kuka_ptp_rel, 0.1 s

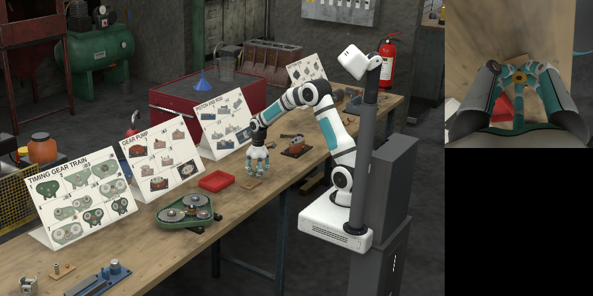R joints 14 29 102 0 47 -121, 590 -129 53, 3 0 -100, -29 96 -1, 24, tips 0 -19 147, 18 -6 147, 12 16 147, -12 17 147, -19 -6 147. Torso joints 627. Base. Camera -727 1859 1247, 55 -73 -41, -79 -61 0

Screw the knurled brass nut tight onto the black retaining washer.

PTP_REL {A1 -0.91, A2 -2.66, A3 2.47, A4 0.06, A5 -2.44, A6 -1.85}
GRIP(8.6)
SET_thumb({thumb_x 0.0, thumb_y 2.0, thumb_z -2.0})
SET_index({index_x -3.1, index_y 0.9, index_z -3.0})
SET_middle({middle_x -2.1, middle_y -2.1, middle_z -4.0})
SET_ring({ring_x 1.9, ring_y -2.0, ring_z -4.0})
SET_little({little_x 3.0, little_y 1.0, little_z -3.0})
